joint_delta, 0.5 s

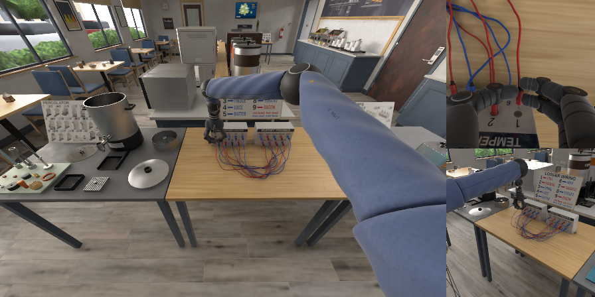R joints 98 4 -114 61 -71 16 58, 955 53 92, 5 1 -100, -2 100 1, 2, tips 0 -15 159, 15 7 161, -15 12 161. Torso joints 684. Base. Camera 145 -2 709, 77 0 -64, 0 -100 0

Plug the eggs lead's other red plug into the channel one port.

R497495497489504497493498t500517489i500486491m500485492 B500500500
